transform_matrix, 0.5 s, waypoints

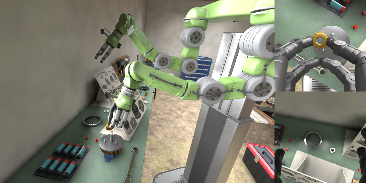R 604 -338 432, 55 -15 -82, -26 -97 0, 126, tips 18 -74 147, 18 74 147, -18 74 147, -18 -74 147. L 589 34 197, 35 0 -94, 0 -100 0, 17, tips 19 16 147, 18 -18 148, -18 -6 143, -18 6 143. Base. Camera 690 565 564, -32 -87 -36, -94 32 8
right matrix: 0.792 -0.260 0.552 0.604 -0.212 -0.966 -0.150 -0.338 0.572 0.002 -0.820 0.432; gripper: 0.126; thumb: 0.018 -0.074 0.147; index: 0.018 0.074 0.147; middle: -0.018 0.074 0.147; ring: -0.018 -0.074 0.147
left matrix: 0.938 0.004 0.346 0.589 0.004 -1.000 0.000 0.034 0.346 0.002 -0.938 0.197; gripper: 0.017; thumb: 0.019 0.016 0.147; index: 0.018 -0.018 0.148; middle: -0.018 -0.006 0.143; ring: -0.018 0.006 0.143
base: 0.000 0.000 0.000

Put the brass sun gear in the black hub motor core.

right matrix: 0.792 -0.259 0.553 0.603 -0.212 -0.966 -0.149 -0.340 0.573 0.001 -0.820 0.432
left matrix: 0.937 0.036 0.348 0.573 0.034 -0.999 0.013 -0.007 0.348 0.000 -0.938 0.155; gripper: 0.003; thumb: 0.018 0.004 0.142; index: 0.017 0.001 0.140; middle: -0.018 -0.002 0.141; ring: -0.018 0.002 0.141
